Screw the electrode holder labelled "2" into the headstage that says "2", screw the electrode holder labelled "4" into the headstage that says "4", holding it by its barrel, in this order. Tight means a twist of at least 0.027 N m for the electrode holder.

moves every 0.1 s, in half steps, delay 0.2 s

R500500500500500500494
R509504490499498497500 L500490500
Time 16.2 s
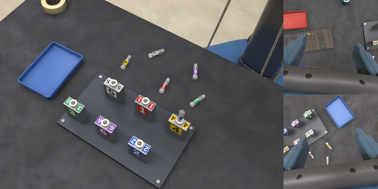C559 R479591368463585462443512582094e555562445 L565584277462586465437504577094e628561361

R525512472495494494483 L500474500
R541522454492492491500 L500462500
R554528439488490490488 L500456500
R566532430485486489500 L500456500
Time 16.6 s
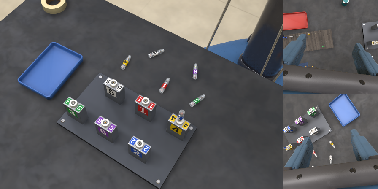C559 R484594362468585458441517579077e555562445 L565579277462586465437504577094e627561360

R569534427485486489489 L500466500
R567534424481488492500 L500480500
R568532423478488497489 L500492500
R565532424474490502500
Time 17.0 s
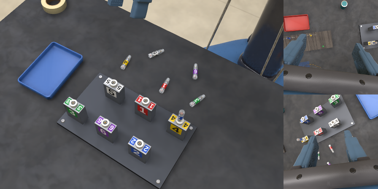C559 R498601346478581446436530570054e555562444 L565572277462586465437504577094e625560357

R563530423470492508489
R563528425469492513500
R559526430468494515494
R550520440471494512500
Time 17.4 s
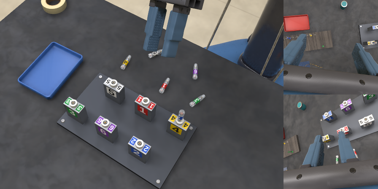C559 R512608329478567429429539559032e557562444 L565572277462586465437504577094e625560357

R539516454478496510500
R525510472486498506500
hold
R501498498
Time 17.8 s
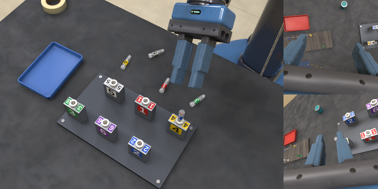C559 R521612318476553419425542550026e557562441 L565572277462586465437504577094e625560357

hold
hold
hold
L500504500
Re501510503 L500510500e500510500
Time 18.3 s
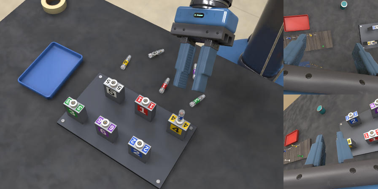C559 R521612318476552418424543550026e557562441 L565571277462586465437504577094e625560357

Re501518504 L499514502e500518500
Re503522505 L499516502e500522500
R500496500e501524504 L500520500e500522500
Re503528505 L500526500e500526500
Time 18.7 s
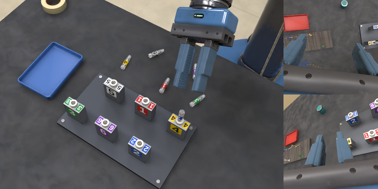C559 R521612318476552418424543550026e557565441 L565574277462586465437504577094e625563357

Re501532504 L500530500e500530500
Re501534504 L502532501e500534500
Re501538504 L502534501e500536500
Re501540503 L500538500e500540500
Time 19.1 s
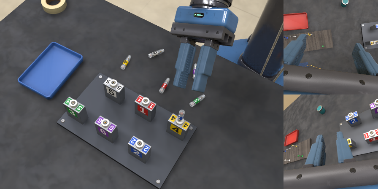C559 R521612318476552418424543550026e557572442 L565580277462586465437504577094e625570357

Re499542502 L500540500e500540500
Re500540500 L500540500e500540500
Re500540500 L500542500e500540500
Re501540498 L500544500e501540503
